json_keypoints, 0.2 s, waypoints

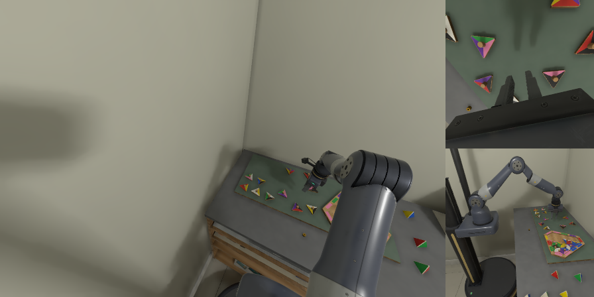R 637 4 79, 2 12 -99, 97 -23 -1, 24. Base. Camera 17 191 768, 68 33 -66, 44 -90 0
{"arm": {"points": [635.3, -11.0, 198.2, 615.9, 9.0, 79.4, 659.0, -1.1, 78.9]}, "base": [0.0, 0.0, 0.000]}

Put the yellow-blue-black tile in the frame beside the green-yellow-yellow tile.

{"arm": {"points": [628.5, 111.5, 192.8, 607.5, 123.8, 73.1, 651.5, 114.1, 72.9]}, "base": [0.1, 0.0, 0.000]}
